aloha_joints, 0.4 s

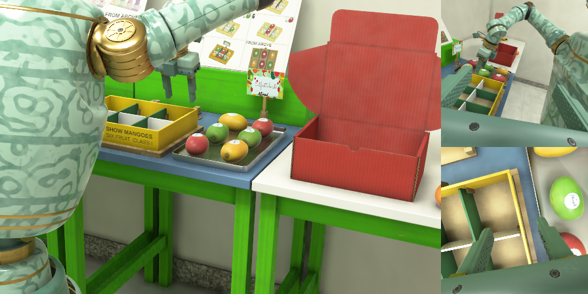R joints 138 46 -128 124 -114 76 61, 492 -220 906, 26 -3 -96, -14 -99 0, 60. L joints 31 42 22 134 -76 93 -54, 347 195 1117, 1 -100 -7, -100 -1 0, 110. Torso joints 216. Base. Camera -1016 -743 1334, 91 25 -34, 27 -96 4
[0.545, 0.729, 0.387, 2.337, -1.330, 1.631, -0.937, 1.00, 2.413, 0.802, -2.242, 2.167, -1.995, 1.327, 1.065, 0.54, 0.216, 0.000, 0.000, 0.000]

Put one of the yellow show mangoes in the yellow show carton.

[0.543, 0.729, 0.388, 2.333, -1.330, 1.634, -0.942, 1.00, 2.411, 0.798, -2.241, 2.164, -1.994, 1.327, 1.065, 0.54, 0.216, -0.061, -0.047, -0.006]
